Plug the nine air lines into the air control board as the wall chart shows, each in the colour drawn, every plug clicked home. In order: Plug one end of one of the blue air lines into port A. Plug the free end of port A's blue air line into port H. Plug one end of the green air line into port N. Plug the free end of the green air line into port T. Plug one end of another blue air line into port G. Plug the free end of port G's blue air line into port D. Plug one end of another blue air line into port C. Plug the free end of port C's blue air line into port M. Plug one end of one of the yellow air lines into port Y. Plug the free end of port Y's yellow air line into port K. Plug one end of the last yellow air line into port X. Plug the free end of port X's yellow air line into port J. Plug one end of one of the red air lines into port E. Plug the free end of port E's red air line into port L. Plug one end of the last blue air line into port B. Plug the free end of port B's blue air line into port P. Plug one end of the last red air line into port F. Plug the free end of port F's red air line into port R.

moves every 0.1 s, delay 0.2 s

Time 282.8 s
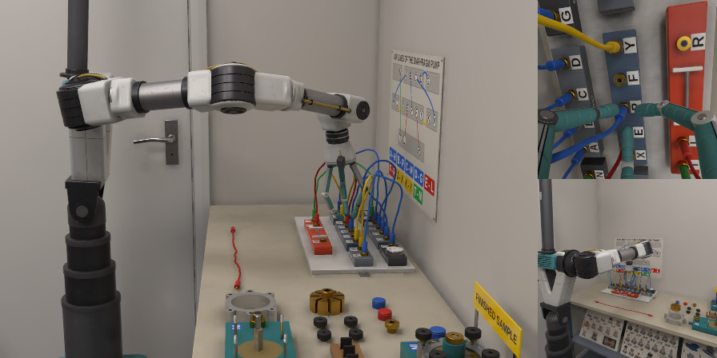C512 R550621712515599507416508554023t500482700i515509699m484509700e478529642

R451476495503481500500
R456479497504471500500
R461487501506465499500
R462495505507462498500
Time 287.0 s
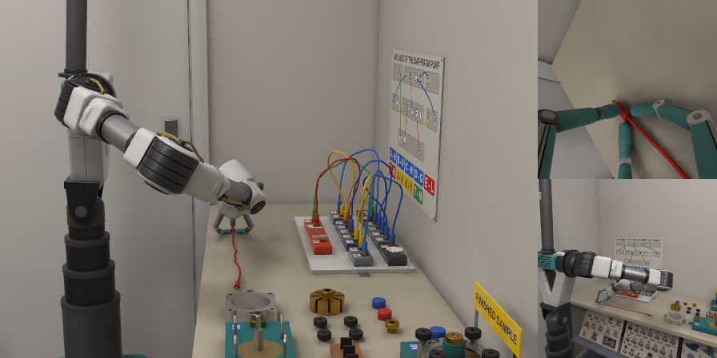C512 R475640738495567574505574433010t500483700i508502700m492502700e450567604

Ri489508499m513509499
Ri490511497m511512496
hold
hold
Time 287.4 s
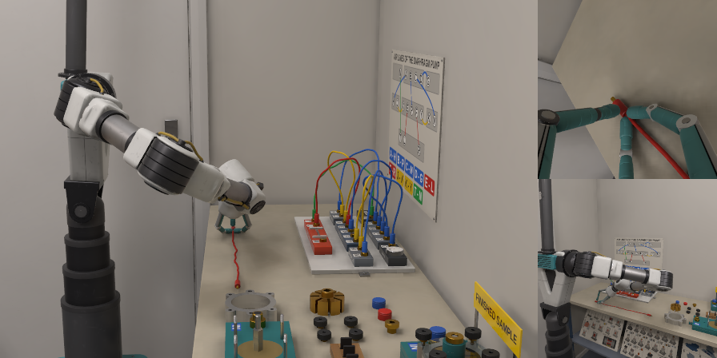C512 R475640738495566575505575434008t500483700i507503702m494503702e450567604

hold
hold
Rt500505500i498498499m501499499
hold
Rt500505500
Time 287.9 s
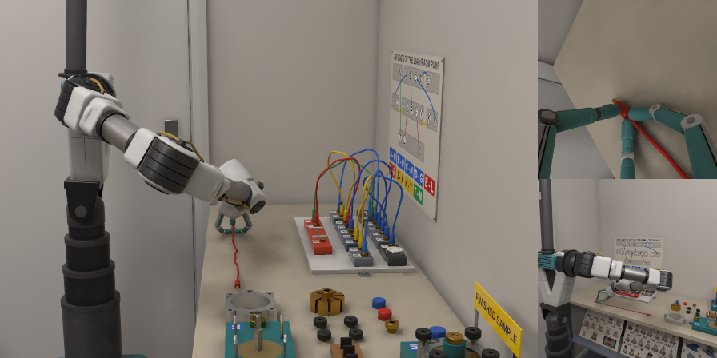C512 R475640739495566575505575434008t500484700i506504700m493504700e450567604

Rt500505498i493498498m508498498
R499496499t500508497i489496496m511497496
R499486497
R501472493499499498500
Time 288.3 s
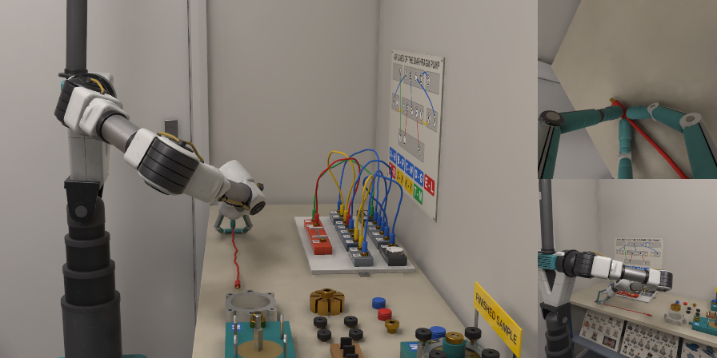C512 R475640738495567574505575433005t500488699i507501699m493501699e450567604

R505460489497496493500
R511457486494492486500e497469491
R519458483490487479500
R524464482486483473500
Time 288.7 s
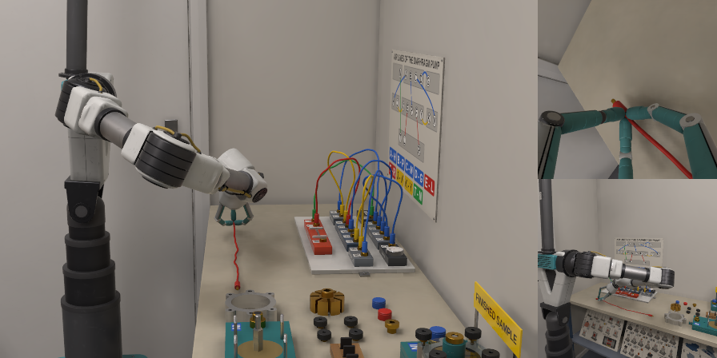C512 R477630735497569572512572432003t500490698i506502699m493501700e449560601

R527469481484481471500
R528473481483480471500
R529475482482479472500
R529475482481478473500
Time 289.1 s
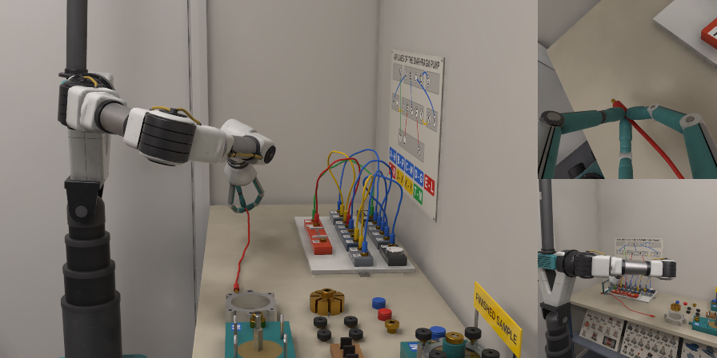C512 R486620727507579560547551428003t500490698i506502700m493501699e451549601

R529476482480477473500
R528476482479477475500
R528476482478477476500e508474508
R528476483477477477500
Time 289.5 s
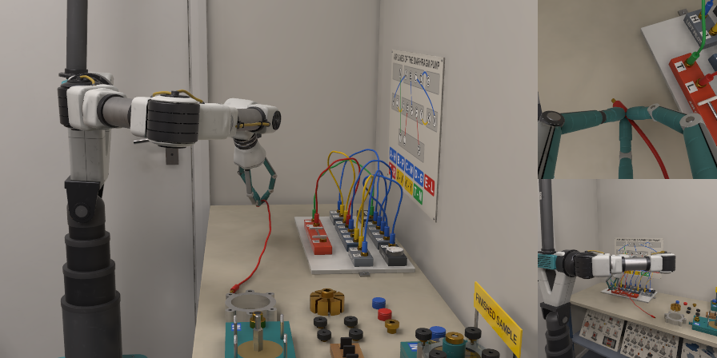C512 R497613720520587545576515437003t500490698i506502700m493501699e454542604

R528477483476477478500
R528478482475476480500
R529478482474476481500
R532479483473476482500
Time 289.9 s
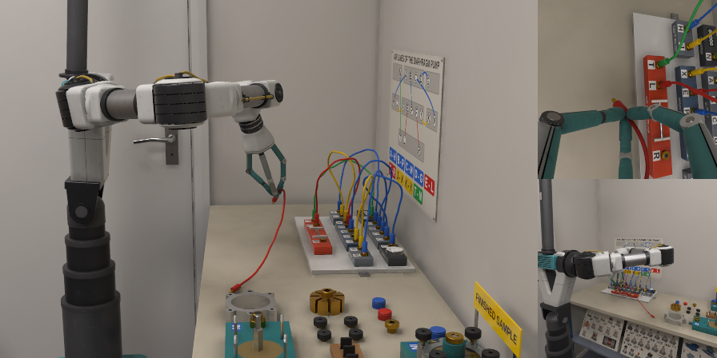C512 R508605712533590529590480461003t500490698i506502700m493501699e457533608

R537482483472477483500e510479516
R545487485473479486500e513481520
R554496489477483489500e515488521
R560506494484488492500e518499522
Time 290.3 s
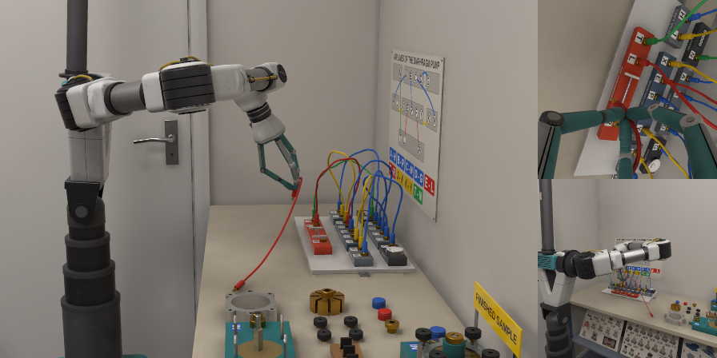C512 R521599705545589511589455497003t500490698i506502700m493501699e461526614

R562516498491493495500e518508522
R558523501
R550528502
R540528503
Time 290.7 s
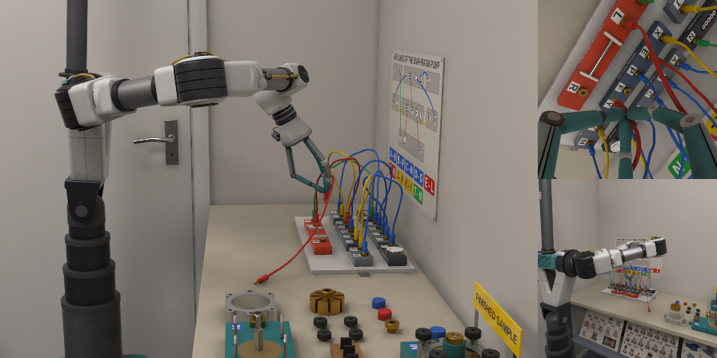C512 R542604703550587504586450514003t500490698i506502700m493501699e467527622

R529527502
R518522502
R509513501
hold
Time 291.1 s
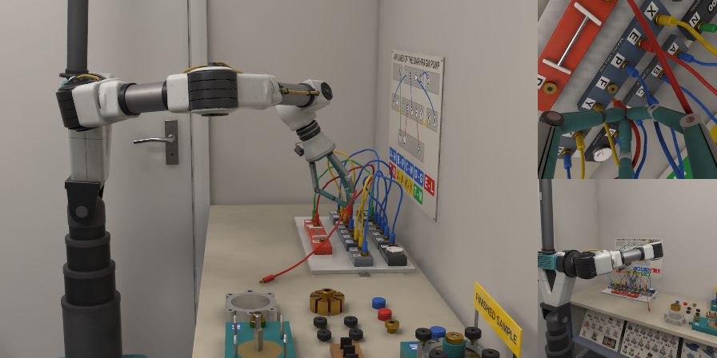C512 R554613703550587504586450514003t500490698i506502700m493501699e471532627

hold
hold
hold
hold
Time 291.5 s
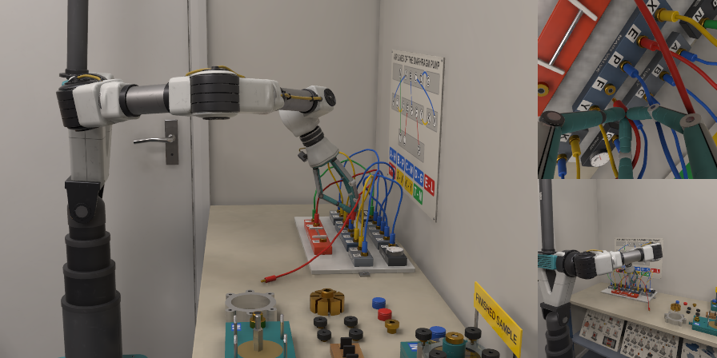C512 R555615703550586504585450514003t500490698i506502700m493501699e472533627

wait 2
R497506502501500497500
R495512503502500495500
R494516502502500493500
R495515502502500493500
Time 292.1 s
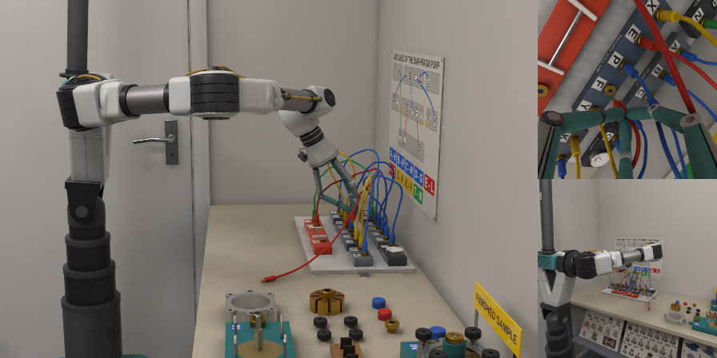C512 R555616704552585504584448513003t500490698i506502700m493501699e471534626

R497511501
R500507500
R502504500
R502503500
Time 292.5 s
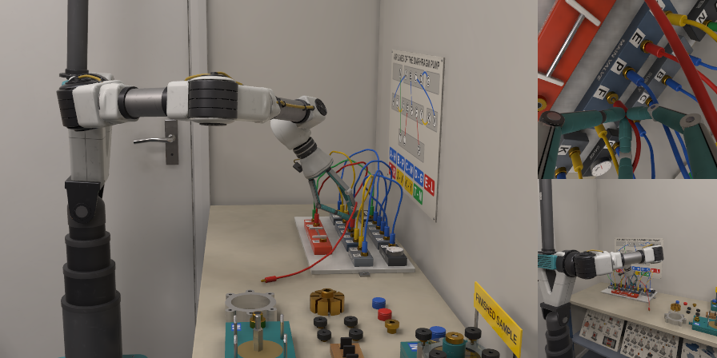C512 R554620704557582506581442512003t500490698i506502700m493501699e471536625

R500504500
R498505500
hold
hold
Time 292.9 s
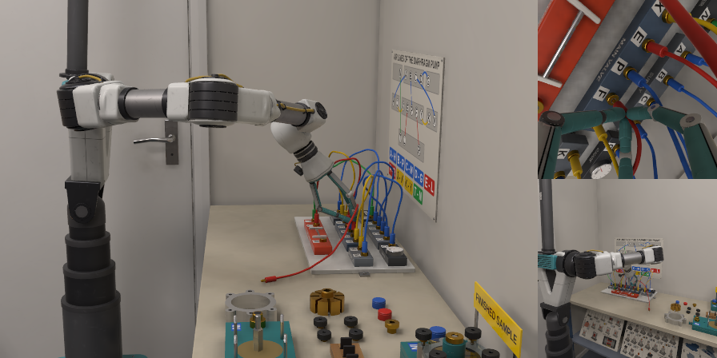C512 R555622704558581506581442512003t500490698i506502700m493501699e471537625

hold
R499502501
hold
hold
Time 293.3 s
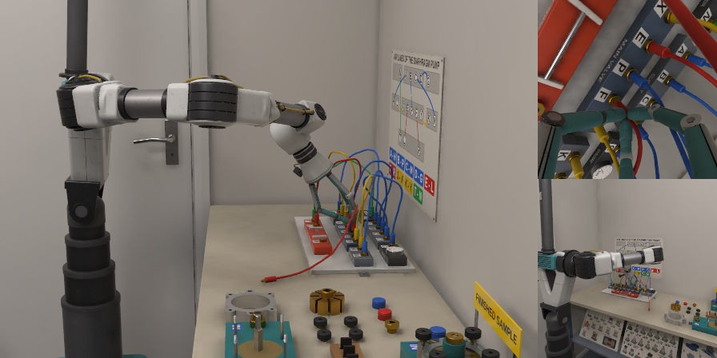C512 R555622704558581507580442512002t500491698i506503700m493502699e471537625

hold
R500502500499500507500
R501502499498500513500
R503502500498499518500
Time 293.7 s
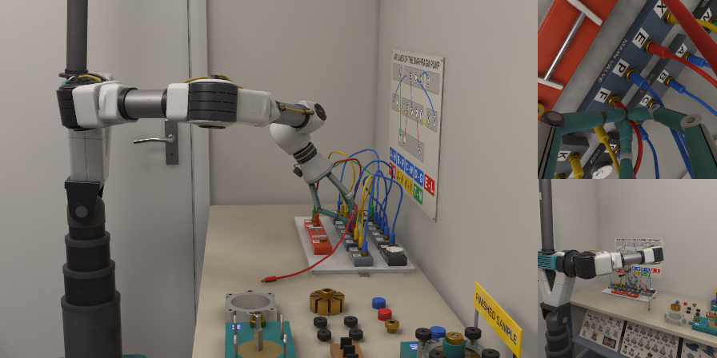C512 R555622704558581506581442512002t500491698i506503700m493502699e471537625

R504502500498499520500t500504498i488493495m512495495
R505501501498499520500t500505498i487492494m513494495
R505502501497499520500t500505498i486492494m515493494
R505503501497499521500t500506498i484491493m516493493
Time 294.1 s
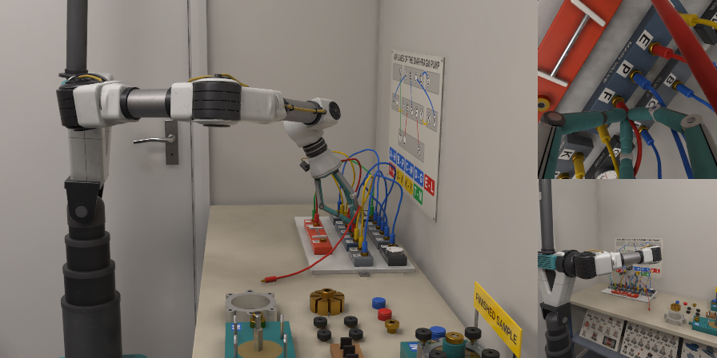C512 R555623704541591505590459513001t500493697i506503700m493502699e474538631

R504504501498499520500t500506498i483491493m518492493
R502504501499499514500t500507498i481490492m519491492
R500504501499499508500t500508497i480489491m520490491
R498505500t500509497i479488490m522490491
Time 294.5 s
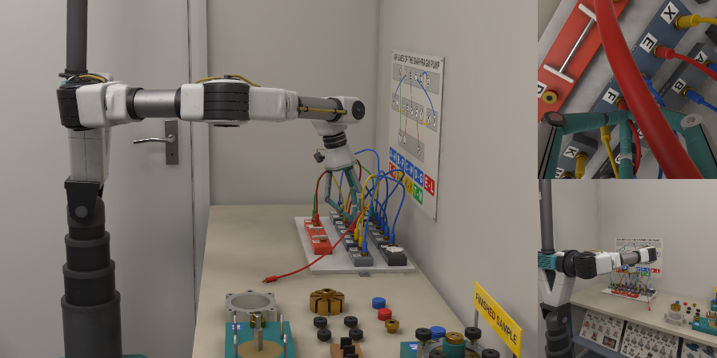C512 R556623704520598503597480515000t500494697i506503699m493502699e479539641

Rt500510496i477487489m523489489
Rt500511496i476487488m524488489
Rt500512495i475486487m526488488
Rt500512495i474485487m527487487
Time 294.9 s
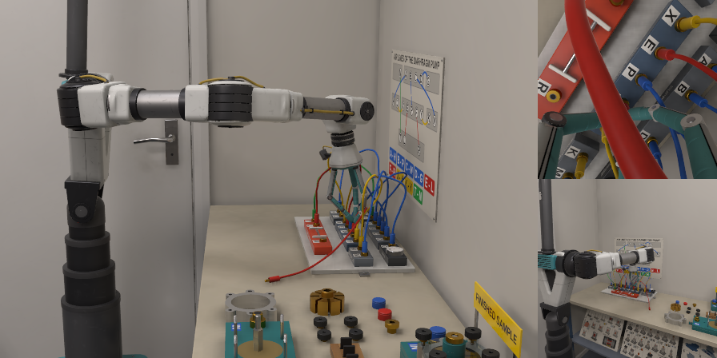C512 R556623704516599503597484516000t500495696i506503699m493502699e479540642

Rt500513495i472485486m528486486
R497508500t500514494i471484485m530486485
R497511500t500515494i470483484m531485484
R496513499t500516493i469483483m532484483
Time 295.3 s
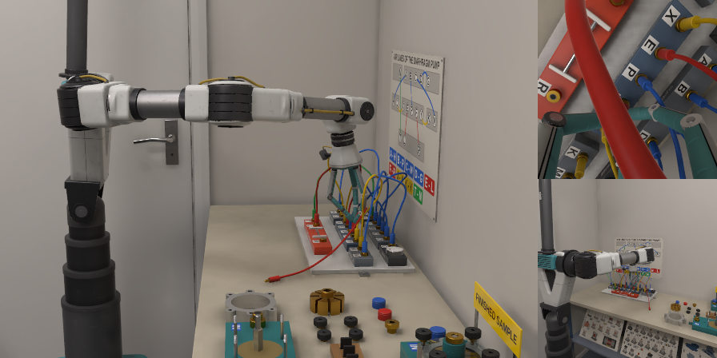C512 R556623704516599503597484516000t500496696i506503699m493501699e479540642

R496515499t500517493i467482482m533484483
R497516499t500518492i466481481m534483481
R498512500t500519492i465481480m536482481
R498509500t500520491i464480479m537481479
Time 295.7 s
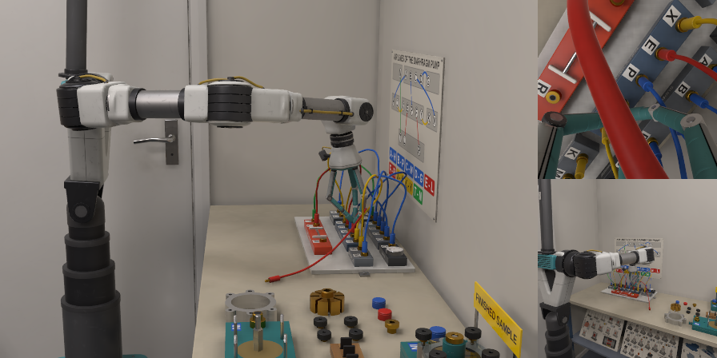C512 R556624704517599503597483516000t500496696i506503699m493502699e479540642

R498506500i463479478m538481479
R498502500t500521490i462479477m539480477
R498499500t500522489i460478476m540480476
R498498500t500523489i459478475m541479475
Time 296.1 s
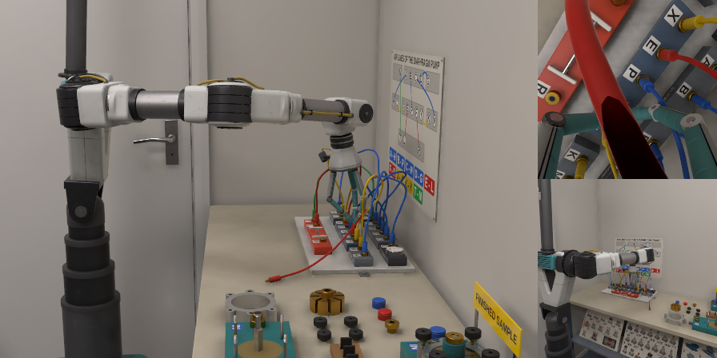C512 R556624704516599503597483516000t500496696i506502699m493501699e479540642

R498497500t500524488i458477473m542478474
Rt500525488i457476473m543478473
Rt500526487i456476471m545477472
Rt500527486i455475470m546477470
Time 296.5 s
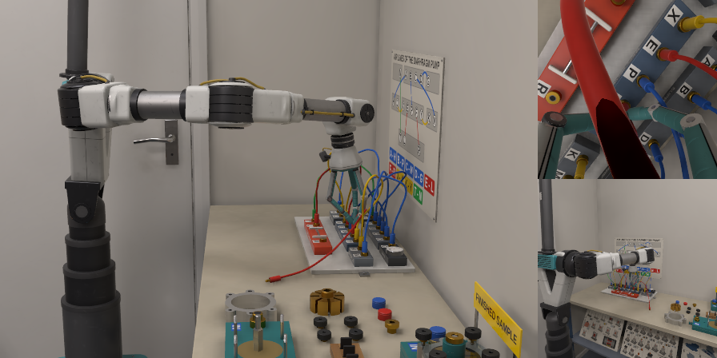C512 R556624704516599503597484516000t500496696i506502699m493501699e479540642

Rt500528486i454475469m546476470
hold
hold
hold
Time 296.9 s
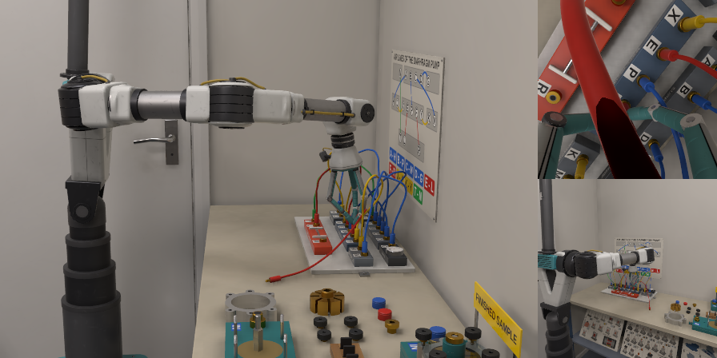C512 R556624704516599503597484516000t500496696i506502699m493501699e479540642

hold
R498498500t500526487i457476472m544478472
R498499500t500513494i472485484m528487484
Rt500496501i496499496m505500496
R497498500t500487504i508506500m493507500
R491495499t500485505i510507501m491508501
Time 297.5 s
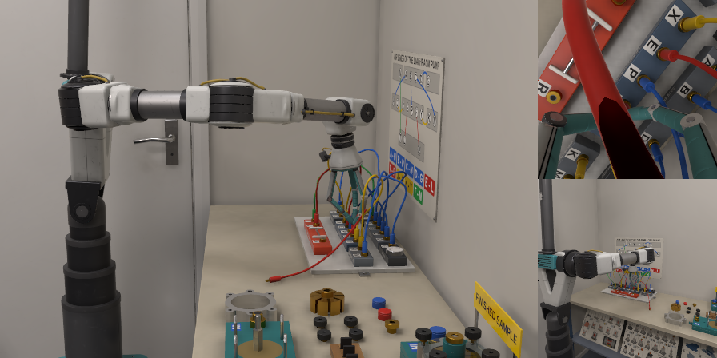C512 R556624704516599503597484516000t500496696i506502699m493501699e479540642

R483490498t500490503i510507502m491509502e495492489
R473486496t500498500i507505501m493507501
R465482494500502500500t500501499m495504501
R460481492501510502500i500501500m498501501
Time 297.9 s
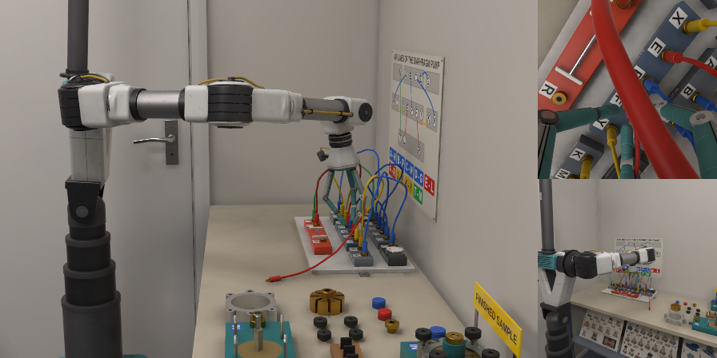C512 R553623703515599502597484516024t500481700i516509700m485509699e477538638

R461479491501519504500i497498500m502498500
R468480492502528506500m503497499
R476483493502534508500m503498499
R484488491501538508500i499499500
